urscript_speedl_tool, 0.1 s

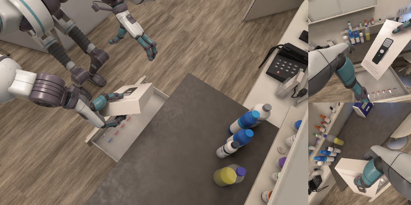R -77 705 317, 74 41 54, 17 65 -74, 44, tips 21 23 153, 30 86 155, 6 87 155. L -56 742 593, -7 94 -34, -88 10 46, 119, tips 21 45 130, 30 -160 131, 6 -160 132. Camera 1773, 6 90 43, 100 -6 0

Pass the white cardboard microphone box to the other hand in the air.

speedl(in_tool([-0.201, 0.053, 0.097, 0.14, 0.40, 0.56]), a=5) # right
rq_move(193) # right
set_thumb([0.000, 0.000, 0.000]) # right
set_index([0.000, 0.000, 0.000]) # right
set_middle([0.000, 0.000, 0.000]) # right
speedl(in_tool([0.000, 0.000, 0.000, 0.00, 0.00, 0.00]), a=5) # left
rq_move(0) # left
set_thumb([0.000, 0.000, 0.000]) # left
set_index([0.000, 0.000, 0.000]) # left
set_middle([0.000, 0.000, 0.000]) # left
